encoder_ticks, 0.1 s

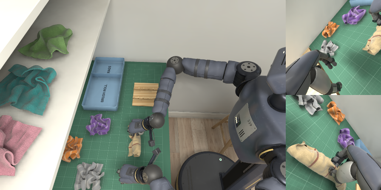R joints 81 23 -103 97 41 -80 83, 569 -81 843, -3 -21 -98, 100 -4 -2, 1, tips 16 43 122, 21 58 125, 4 59 124, -13 56 122, -28 57 109. L joints 81 47 -95 104 54 -53 48, 580 159 892, 0 0 -100, -94 34 0, 45, tips 15 -17 124, 24 -77 126, 6 -77 125, -10 -40 66, -21 -39 59. Torso joints 678. Base. Camera 513 447 1840, 3 -63 -78, -100 -4 0
2971,2310,872,3146,2520,1138,2988,1,16,43,122,21,58,125,4,59,124,-13,56,122,-28,57,109,2971,2588,972,3228,2666,1444,2599,45,15,-17,124,24,-77,126,6,-77,125,-10,-40,66,-21,-39,59,678,0,0,2048

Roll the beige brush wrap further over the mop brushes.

2971,2310,873,3146,2520,1138,2988,0,17,49,120,20,52,123,4,59,124,-13,56,122,-28,57,109,2971,2589,972,3228,2666,1445,2599,45,15,-16,124,24,-76,126,6,-76,125,-10,-40,66,-21,-39,60,678,0,0,2048
